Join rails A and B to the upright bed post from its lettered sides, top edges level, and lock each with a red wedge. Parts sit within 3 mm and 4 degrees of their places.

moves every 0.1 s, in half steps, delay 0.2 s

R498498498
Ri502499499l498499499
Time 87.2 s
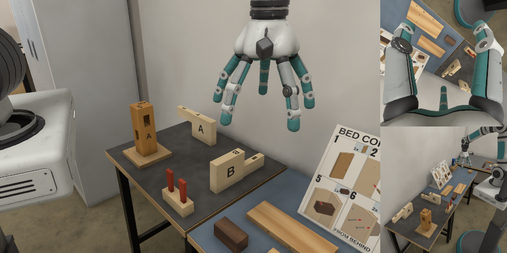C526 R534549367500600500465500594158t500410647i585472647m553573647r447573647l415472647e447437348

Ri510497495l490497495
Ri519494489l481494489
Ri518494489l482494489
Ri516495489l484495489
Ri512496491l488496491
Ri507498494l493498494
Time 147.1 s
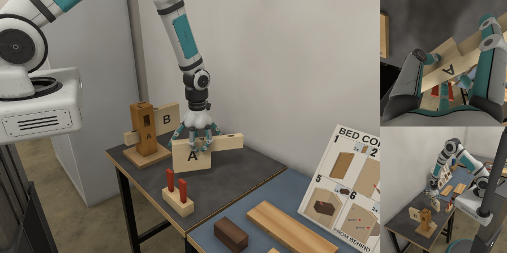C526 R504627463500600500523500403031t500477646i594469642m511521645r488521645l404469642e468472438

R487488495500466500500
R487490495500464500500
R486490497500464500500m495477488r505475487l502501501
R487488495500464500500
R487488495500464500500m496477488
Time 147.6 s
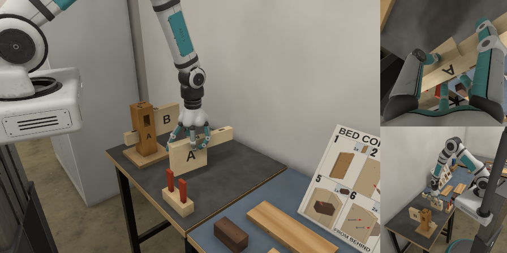C526 R500625462500600500555500417031t500477646i590471644m512520645r488521645l409470644e466469438

R487488495502466500500
R487490495500466500500m497477489r504475487l501501500
R487490495500464500500
R486488497500464500500
R487488495500464500500m498477489r502475487
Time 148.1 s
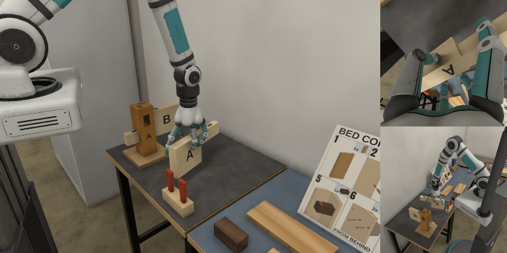C526 R497623461500600500580500440031t500477646i590471644m512520645r488520645l411471645e464467437

R487488495500464500500
R487490495500466500500
R487490495500466500500
R487488495500464500500t500530480m499477490r501474488
R486488497500464500500
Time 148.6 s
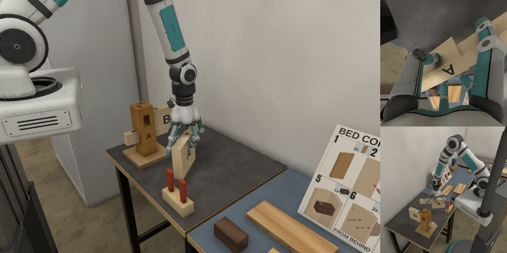C526 R494621461500600500596500471031t500477646i590471644m512520645r488520645l411471645e461465437

R486488497500464500500
R485490495500464502500m500476489r500474487
R487488495500464502500
R489488495502466500500m501476489
R487488495502466500500
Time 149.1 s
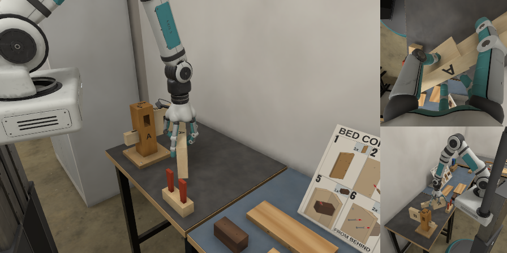C526 R490619460500600499600500506031t500477646i590471644m512520645r487520645l411471645e459462437

R485490495500464500500m502477490r499474488
R487490495500464500500
R487488495500464500500
R487488495500466500500
R486490497500468500500t500530479m503476490r498474488
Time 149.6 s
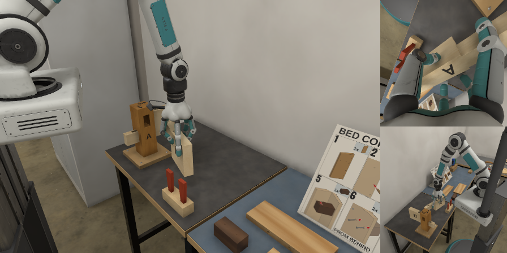C526 R487617460500600500592500539031t500477646i590471644m513520645r487520645l411471645e457460436

R485490501500472500500
R485492505500478500500
R483494511500488500500m504477490r497474488
R485494513
R490494508
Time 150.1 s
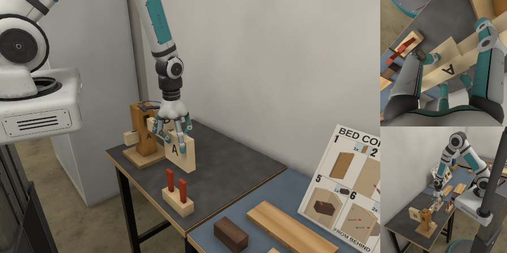C526 R483616460500600500578500562031t500476646i590471644m513520645r487520645l411471645e455458436

Rm505477490r496473488
R498496498
hold
hold
R496494499502502500500m506477491r495473488
R496494501503502503500
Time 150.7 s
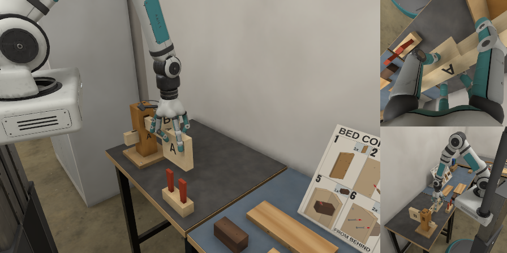C526 R481616462500600500578500562031t500476646i590471644m513519645r487520645l411471645e453458438

R495494503
R495496503
R493496505m507477491r494474489
R493496505
R492496507
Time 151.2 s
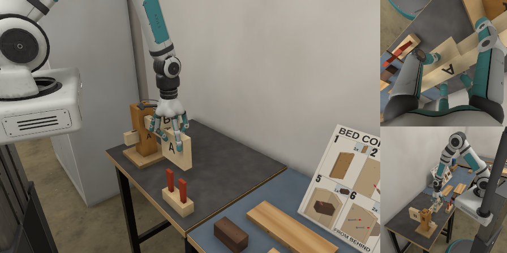C526 R480616464499600501579500562031t500476646i590471644m513519645r487520645l411471645e453458438

R490496508
R487496511
R485496513
R484496517
R482496518
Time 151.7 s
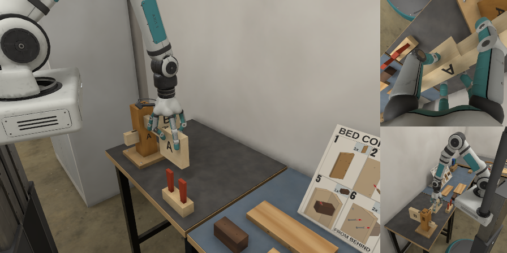C526 R477616467499600501579500562032t500476646i590471644m514519645r487520645l411471645e451458440

R481494520m508476491
R482494518
R490496510
hold
hold
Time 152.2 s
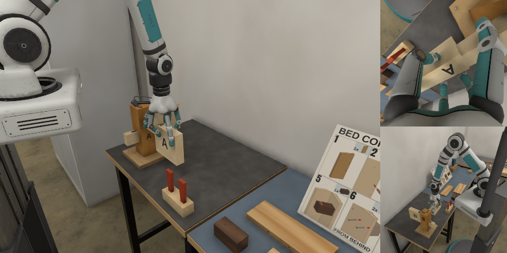C526 R473616472499600501579500562032t500476646i590471644m514519646r487519645l411471645e449459443

hold
R499498496t500525485m504482493r497481492
R499498494t500509496m501495498r500494498
Rt500499500m501500500r499500500
Rm501500500r499500500
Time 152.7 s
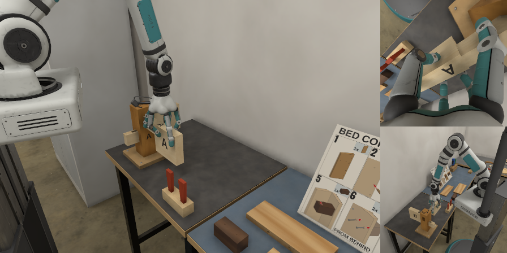C526 R473616472499600501579500562032t500476646i590471644m514519646r487520645l411471645e449459443

Rm501500500r499500500
R501496494t500500499m501500500r499500500
R513498480t500498499m502501499r498502499
R524498464t500496499m503503499r497503499
R533498454498500498500m503503499r497503499
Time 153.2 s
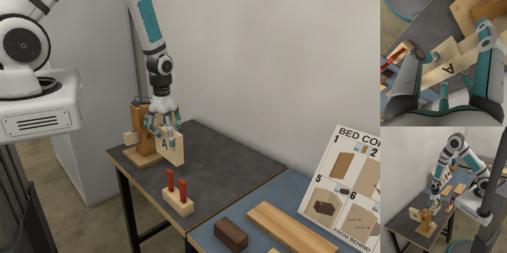C526 R474616471499600501579500562037t500473646i590471644m515522646r486522646l411471645e449459443

R535498453498498498500t500498500i501500499m502502500r498501500l499499499
R532498458t500499501i511496494m501501501r499501501l489496494
R526498465l487495492
R513498478i512496493l488496493
Rt500499500i510497493r499500500l489497493
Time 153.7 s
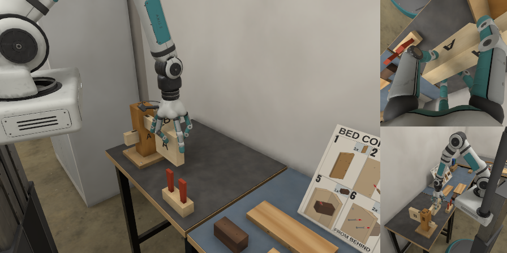C526 R484616460499600501578500562045t500469646i597468640m518525646r483525646l403468641e455458436

R498498500498500498500i510497493m500501500r499500500l490497493
Ri509498493l492498494
R498498498500500500500i506498495l495498496
Rl497499497
Ri503499497
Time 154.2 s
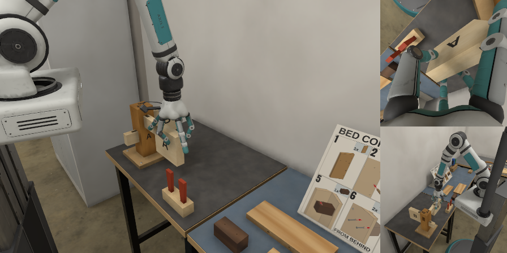C526 R484616459500600500578500562047t500469646i611464631m518525646r482525646l389464631e455458436

Rt500501500i502499498m500499500
R501498496t500504500m498497500r502497500
R501498494i501500499
Rt500504500m498497500
Rt500504500m498497500r502497500
Rt500504500m498497500r502497500
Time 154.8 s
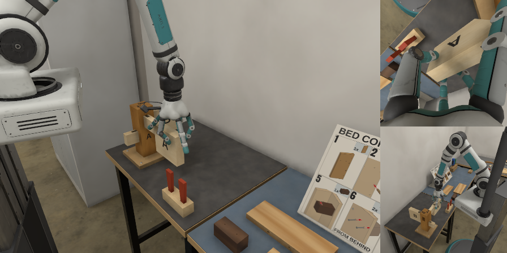C526 R485616459500600500578500562042t500471646i613463629m517524646r483523646l390464632e455458435

Rt500499500m497497500
Rt500505498m497497499r502497499
R500500498t500517491i496501504m492488493r508489493l500500499
Rt500528483i494502505m487481487r514481487l503501502
Rt500530481i494502505m486479485r515479485l505502504
Ri494502505r512478486l505501504
